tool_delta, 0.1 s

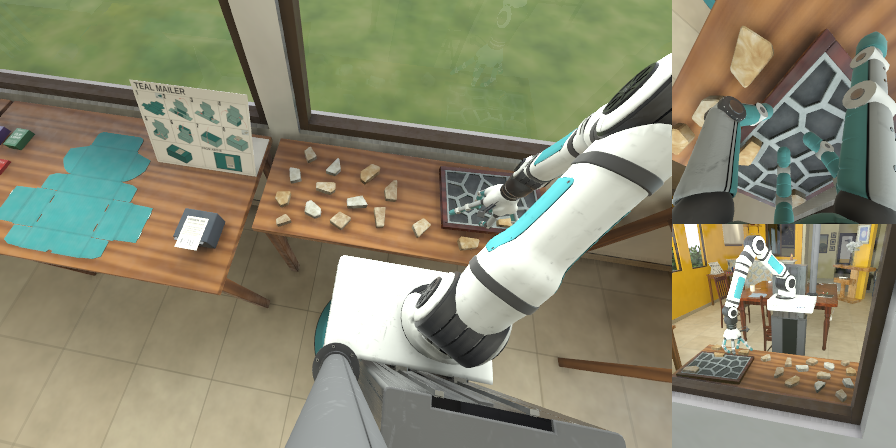R 510 816 382, 1 100 0, 34 0 94, 52, tips 0 -35 147, 106 -35 135, 20 27 147, -20 27 146, -107 -35 134. Base. Camera 894, 0 92 39, 100 0 0

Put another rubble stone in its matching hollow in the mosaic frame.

R561482499500501528502t500500500i504499497m500501500r499501501l496498495 B500500500
